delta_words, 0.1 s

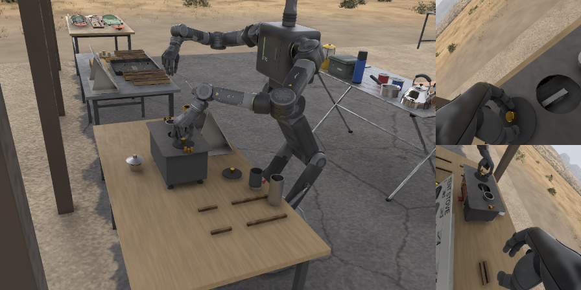R -214 541 1894, 0 100 0, -37 0 -93, 34, tips 15 22 124, 24 71 125, 6 72 125, -10 40 66, -21 39 60. L -112 674 1366, 6 100 2, 92 -7 38, 30, tips 14 -24 125, 24 -69 126, 6 -69 126, -10 -40 62, -21 -39 57. Base. Camera 883, 2 45 89, 100 -4 0

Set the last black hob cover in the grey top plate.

R right 0 tipaway 0 close 1t500500500i500500500m500500500r500500500l500500500 L right 0 close 1t501500500i500500500m500500499r500499503l500500502 B500500500
